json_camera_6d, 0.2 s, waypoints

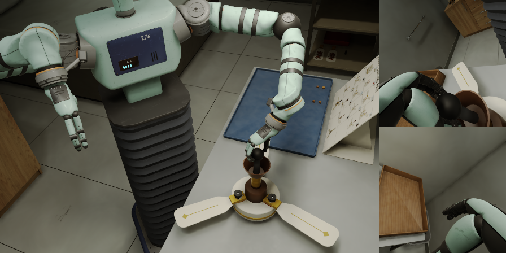R -250 10 808, 10 73 67, 38 60 -71, 81, tips 13 -10 103, 18 89 104, 3 90 105. L 219 87 1155, 10 73 68, 86 -41 31, 43, tips 13 -11 104, 17 -66 106, 3 -67 105. Base. Camera 1938, -10 -73 -67
{"right": {"position": [-0.250, 0.010, 0.808], "rotation": [0.922, -0.320, 0.218, 0.375, 0.599, -0.708], "gripper": 0.081, "thumb": [0.013, -0.010, 0.103], "index": [0.018, 0.089, 0.104], "middle": [0.003, 0.090, 0.105]}, "left": {"position": [0.219, 0.087, 1.155], "rotation": [-0.506, -0.553, 0.662, 0.857, -0.409, 0.313], "gripper": 0.043, "thumb": [0.013, -0.011, 0.104], "index": [0.017, -0.066, 0.106], "middle": [0.003, -0.067, 0.105]}, "base": [0.000, 0.000, 0.000]}

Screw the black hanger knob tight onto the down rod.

{"right": {"position": [-0.250, 0.010, 0.808], "rotation": [0.922, -0.320, 0.218, 0.375, 0.598, -0.708], "gripper": 0.081, "thumb": [0.013, -0.010, 0.103], "index": [0.018, 0.089, 0.104], "middle": [0.003, 0.090, 0.105]}, "left": {"position": [0.217, 0.086, 1.155], "rotation": [-0.647, -0.471, 0.600, 0.757, -0.493, 0.429], "gripper": 0.034, "thumb": [0.013, -0.016, 0.104], "index": [0.018, -0.066, 0.106], "middle": [0.003, -0.062, 0.105]}, "base": [0.000, 0.000, 0.000]}
